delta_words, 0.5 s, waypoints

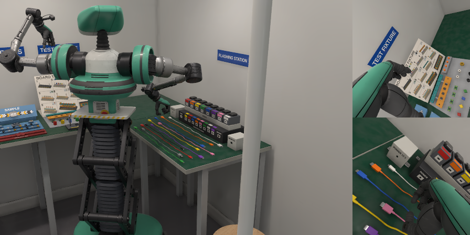R -90 695 2083, -1 100 -1, 80 1 60, 9, tips 17 30 106, 18 64 108, 6 44 74, -10 40 66, -21 39 60. L -783 253 2118, 0 100 0, -12 0 -99, 96, tips 15 12 123, 21 -106 124, 4 -106 125, -13 -107 122, -28 -104 102. Base. Camera 763, 0 32 95, 100 0 0

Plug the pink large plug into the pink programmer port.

R right 6 down 41 near 5 cw 6 open 1t500499500i500500500m500500500r500500499l500500500 L right 0 B500500500
